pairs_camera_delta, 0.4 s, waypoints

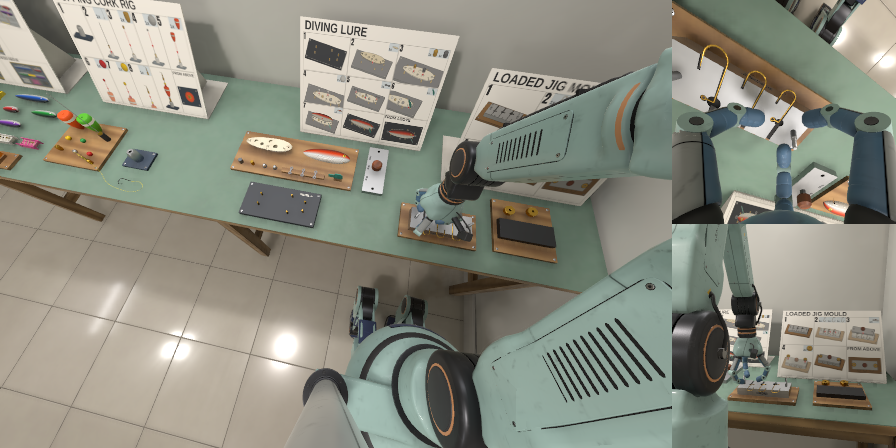R 246 -10 616, 0 36 93, -98 -16 7, 45, tips 0 -31 134, 26 15 133, -26 15 133. Base. Camera 624, 0 -36 -93

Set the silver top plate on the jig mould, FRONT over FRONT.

position x=+0 y=-14 z=-36 rotation rx=-0.5 ry=+0.0 rz=+0.0 grip=+2 thumb thumb_x=+0 thumb_y=-1 thumb_z=-1 index index_x=+2 index_y=+1 index_z=+0 middle middle_x=-2 middle_y=+1 middle_z=+0 | base forward=+0 left=+0 turn_left=+0.0
